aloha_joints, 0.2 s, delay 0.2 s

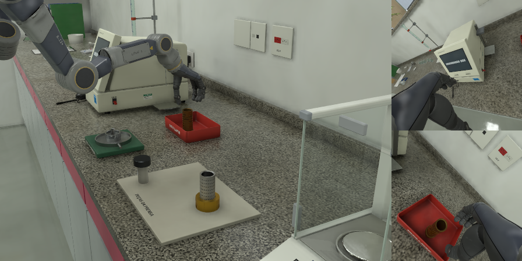R joints 16 37 1 59 -6 -59 7, 638 -378 143, 1 -1 -100, 92 -40 1, 54, tips 15 13 124, 21 81 125, 4 82 125, -12 82 122, -28 84 109. L joints -54 59 57 112 -44 -98 -31, 492 142 370, 0 0 -100, -100 0 0, 96, tips 15 12 123, 21 -106 124, 4 -106 125, -13 -107 122, -28 -104 102. Torso joints 828. Base. Camera -598 -1092 550, 82 45 -35, 48 -88 -1
[-0.950, 1.027, 0.991, 1.959, -0.770, -1.716, -0.533, 1.00, 0.015, 0.012, 0.123, 0.021, -0.106, 0.124, 0.004, -0.106, 0.125, -0.013, -0.107, 0.122, -0.028, -0.104, 0.102, 0.282, 0.652, 0.022, 1.030, -0.098, -1.026, 0.130, 0.56, 0.015, 0.013, 0.124, 0.021, 0.081, 0.125, 0.004, 0.082, 0.125, -0.012, 0.082, 0.122, -0.028, 0.084, 0.109, 0.828, 0.000, 0.000, 0.000]

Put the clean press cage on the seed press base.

[-0.949, 1.028, 0.992, 1.958, -0.769, -1.715, -0.533, 1.00, 0.015, 0.012, 0.123, 0.021, -0.106, 0.124, 0.004, -0.106, 0.125, -0.013, -0.107, 0.122, -0.028, -0.104, 0.102, 0.398, 0.475, 0.077, 1.289, -0.070, -1.109, 0.051, 0.55, 0.015, 0.012, 0.124, 0.021, 0.081, 0.125, 0.004, 0.081, 0.125, -0.012, 0.082, 0.122, -0.028, 0.084, 0.109, 0.828, 0.000, 0.000, 0.000]
